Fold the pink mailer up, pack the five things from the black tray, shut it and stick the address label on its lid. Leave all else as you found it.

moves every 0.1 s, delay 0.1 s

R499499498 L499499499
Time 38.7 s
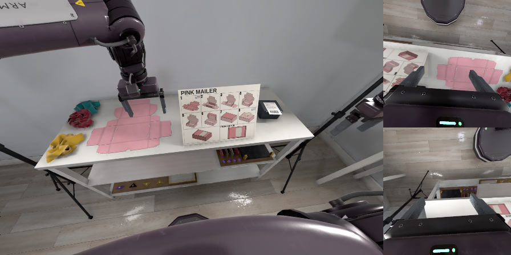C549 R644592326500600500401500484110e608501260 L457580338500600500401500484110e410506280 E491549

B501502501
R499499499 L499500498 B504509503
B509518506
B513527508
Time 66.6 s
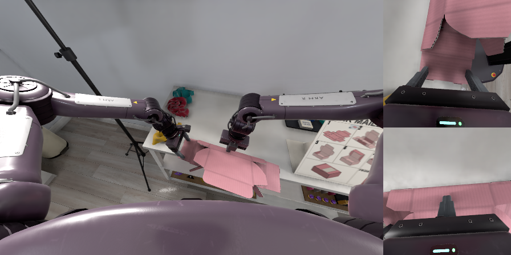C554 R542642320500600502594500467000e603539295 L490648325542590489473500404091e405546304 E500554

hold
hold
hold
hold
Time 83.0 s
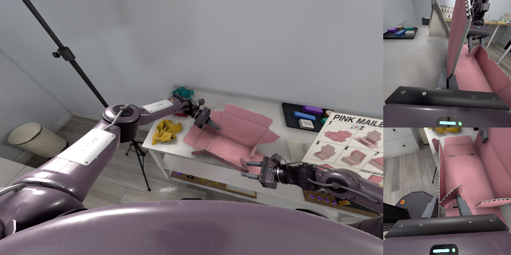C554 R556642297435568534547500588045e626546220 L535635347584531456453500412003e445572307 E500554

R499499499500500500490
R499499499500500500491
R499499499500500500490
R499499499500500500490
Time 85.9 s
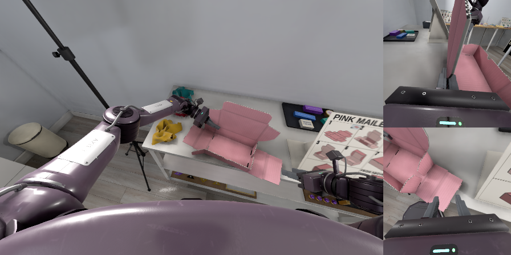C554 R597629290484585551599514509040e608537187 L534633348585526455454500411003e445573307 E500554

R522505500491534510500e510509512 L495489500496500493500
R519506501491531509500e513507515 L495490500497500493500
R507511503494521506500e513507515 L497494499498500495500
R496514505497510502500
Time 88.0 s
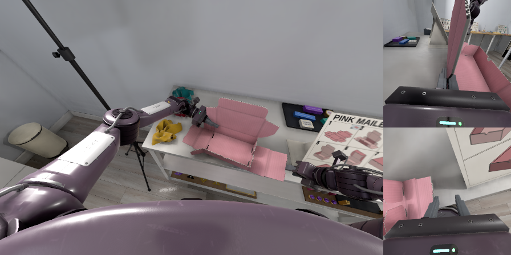C554 R602636294493590544585528455039e616542195 L532631348587521455454500411003e444574306 E500554

R488500505505500508500 L504508495503500505500
R487498506505500509500 L503506496502500504500
R485496507506500511500 L502503497502500503500
R480496509509500515500e498509495 L501501497
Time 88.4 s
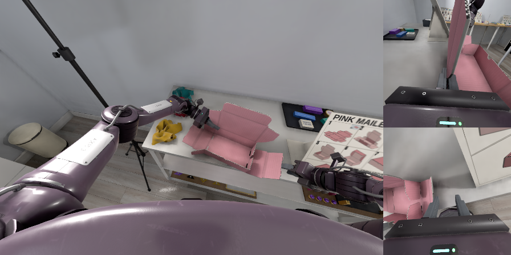C554 R596636297480584551579545458039e615543194 L534635348584531456454500411003e444572307 E500554

R475496512511500519500e499514497
R470497515512501520500e500517501
R465498517513501520500e503519505
R463501519511501516500e507520512 L505500495
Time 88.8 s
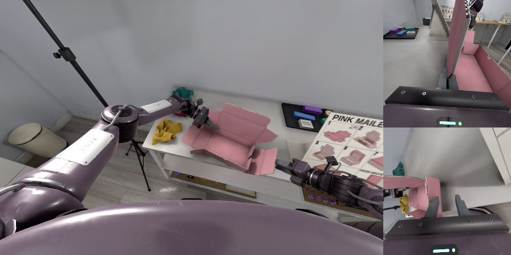C554 R586635302461567563564569466039e614548193 L533635348584531456454501411003e444572308 E500554

R467500519508502510500e507518512
R469498518504503503500e510510516
R472497516501503496500e515500527
R481498513497503486500e519488535
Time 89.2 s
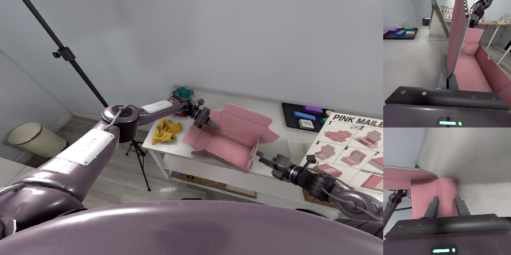C554 R573635310456556570554579471038e617555198 L534635348585530456454500411003e444572307 E500554

R486499511493503479500e520486542
R490502510491503475500e521489551
R491505509490502474500e521495561
R494508509490502474500e517500572
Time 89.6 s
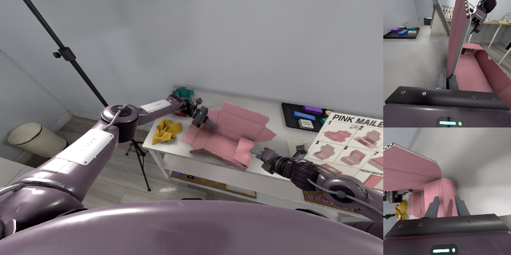C554 R569634314480573565574555462039e624549212 L532635350585531457455501411004e444572308 E500554

R497513507490502474500
R500518505491501476500
R502523505492501478500
R500501501500500500500 L500500500500500500500
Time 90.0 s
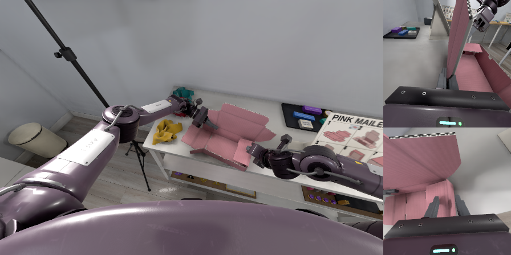C554 R568633316508581559586524455039e629549238 L533635350585531458455501411003e445573308 E500554

R501502501501499506500
hold
hold
R500501499
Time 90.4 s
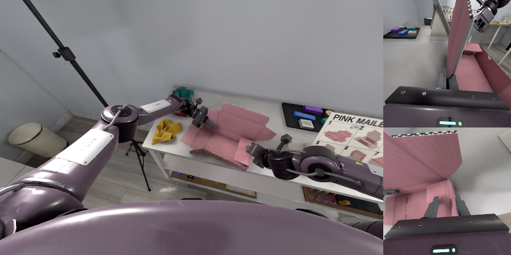C554 R567633316505580560586527456040e628549237 L532635349585531457455500411003e444572308 E500554

R500501499499500499500
R501503499498500498500
R501505501498500496500
R500506502497500495500
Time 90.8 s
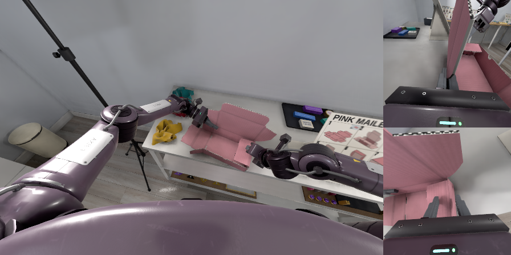C554 R567633316506581559586525456040e628549239 L532635349585531457455500411003e444572307 E500554

R501507503497500495500
R502508503497500495500
R502509502497500494500
R503509501497500494497
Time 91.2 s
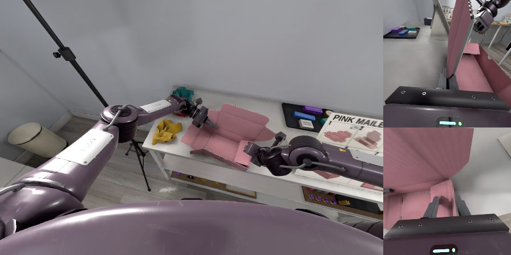C554 R567635317511582556588519456040e628550249 L532635349585531457455500411003e444572307 E500554

R503508501497500494500
R503506501498501493500
R502505501498501493500
R502505501498500494500
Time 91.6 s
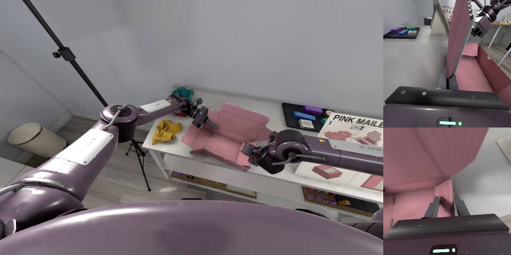C554 R567638318518582554589510455038e624550261 L532635349585531457455500411003e444572307 E500554

R501506501498500495500
R501506501498500495500
R501505501498500496500
R502505500499501497500
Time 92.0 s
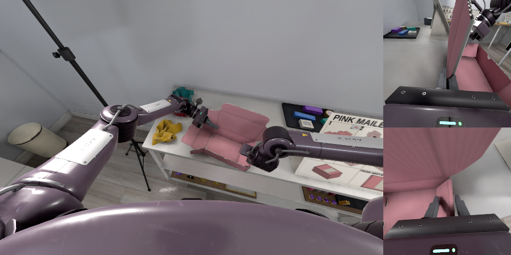C554 R568640319524582552589502455038e620552271 L532635349585531457455500411003e444572307 E500554

R502506499499501498500
R501506499499500498500
R501504499
hold
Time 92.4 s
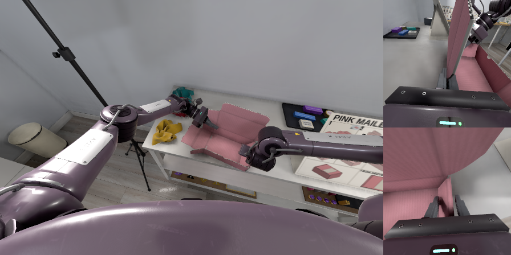C554 R568643319526582550589499455038e618553274 L532635349585531457455500411003e444572307 E500554

R500500499
hold
hold
R502500498500500499462
R504500497
